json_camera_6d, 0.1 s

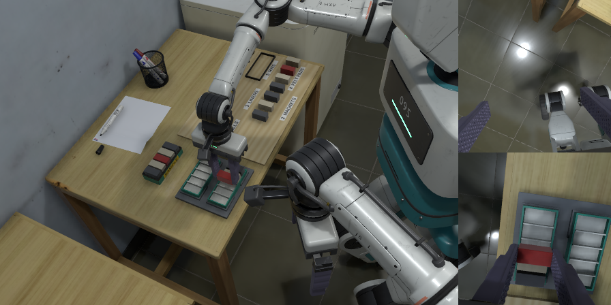R -9 60 1174, 10 61 79, -88 -31 35, 46. L 139 176 782, 10 61 79, -13 -78 62, 128. Base. Camera 1036, -10 -61 -79
{"right": {"position": [-0.009, 0.060, 1.174], "rotation": [-0.461, 0.730, -0.505, -0.881, -0.312, 0.355], "gripper": 0.046}, "left": {"position": [0.139, 0.176, 0.782], "rotation": [-0.986, 0.167, -0.001, -0.132, -0.775, 0.618], "gripper": 0.128}, "base": [0.000, 0.000, 0.000]}

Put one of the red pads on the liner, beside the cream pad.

{"right": {"position": [-0.009, 0.061, 1.175], "rotation": [-0.461, 0.729, -0.507, -0.882, -0.312, 0.353], "gripper": 0.044}, "left": {"position": [0.139, 0.176, 0.782], "rotation": [-0.986, 0.168, -0.001, -0.133, -0.775, 0.617], "gripper": 0.128}, "base": [0.000, 0.000, 0.000]}
